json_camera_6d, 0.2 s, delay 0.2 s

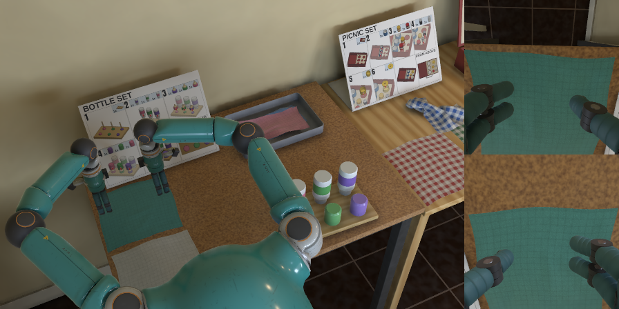R -235 91 1722, 6 68 73, 37 66 -65, 54, tips 0 -36 145, 12 35 147, -12 35 147. L -406 148 1682, 6 68 73, -36 -67 65, 54, tips 0 36 145, 12 -35 147, -12 -35 147. Base. Camera 1405, -6 -68 -73
{"right": {"position": [-0.235, 0.091, 1.722], "rotation": [0.926, -0.313, 0.209, 0.371, 0.663, -0.651], "gripper": 0.054, "thumb": [0.000, -0.036, 0.145], "index": [0.012, 0.035, 0.147], "middle": [-0.012, 0.035, 0.147]}, "left": {"position": [-0.406, 0.148, 1.682], "rotation": [-0.930, 0.302, -0.209, -0.362, -0.666, 0.652], "gripper": 0.054, "thumb": [0.000, 0.036, 0.145], "index": [0.012, -0.035, 0.147], "middle": [-0.012, -0.035, 0.147]}, "base": [0.000, 0.000, 0.000]}

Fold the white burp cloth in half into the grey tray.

{"right": {"position": [-0.231, 0.118, 1.754], "rotation": [0.926, -0.313, 0.209, 0.371, 0.662, -0.651], "gripper": 0.054, "thumb": [0.000, -0.036, 0.145], "index": [0.012, 0.035, 0.147], "middle": [-0.012, 0.035, 0.147]}, "left": {"position": [-0.403, 0.174, 1.715], "rotation": [-0.930, 0.302, -0.209, -0.363, -0.666, 0.652], "gripper": 0.054, "thumb": [0.000, 0.036, 0.145], "index": [0.012, -0.034, 0.147], "middle": [-0.012, -0.035, 0.147]}, "base": [0.000, 0.000, 0.000]}
